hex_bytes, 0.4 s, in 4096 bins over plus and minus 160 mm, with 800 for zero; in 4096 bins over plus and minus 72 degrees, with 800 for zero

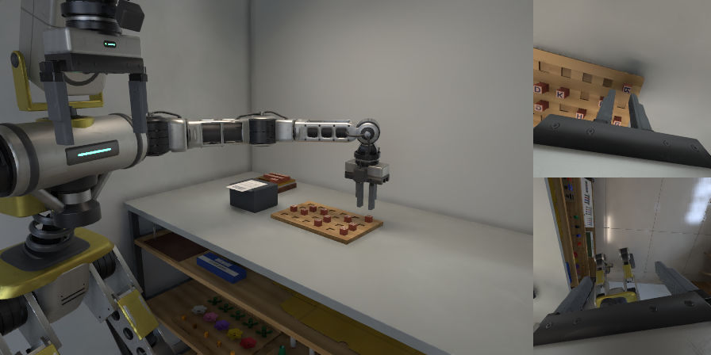R -215 60 490, 0 100 0, -45 0 -89, 110. L 280 332 983, 5 100 6, 73 0 -68, 25. Base. Camera 396, 0 25 97, 100 0 0

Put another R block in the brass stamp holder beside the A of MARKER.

8008008008008008000007EB86487680580682BC67800800800
